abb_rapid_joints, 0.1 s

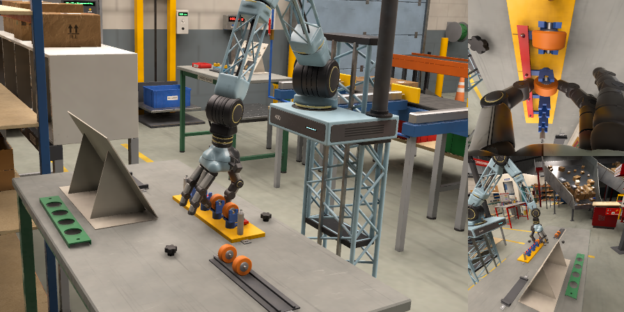R joints -32 38 -7 121 -4 24 29, 549 213 68, 1 -11 -99, 100 2 0, 37, tips 0 -32 175, 30 96 176, 0 29 177, -30 95 176. Torso joints 607. Base. Camera 1297 1668 645, -47 -85 -26, -88 47 3
MoveAbsJ [-32.2,37.6,-6.8,121.4,-4.1,23.8,29.2], vmax, fine, tool0;
g_MoveTo 37.2;
Set_thumb [0.0,-31.8,175.1];
Set_index [30.3,96.2,176.0];
Set_middle [0.0,28.7,177.3];
Set_ring [-30.3,95.4,175.8];
Set_torso [607.0];
Set_base [0.0,0.0,0.0];

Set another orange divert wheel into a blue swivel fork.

MoveAbsJ [-32.2,37.5,-6.8,121.4,-4.1,23.9,29.2], vmax, fine, tool0;
g_MoveTo 23.6;
Set_thumb [0.0,-30.8,175.1];
Set_index [30.3,95.9,176.1];
Set_middle [0.0,27.7,177.3];
Set_ring [-30.3,94.4,175.8];
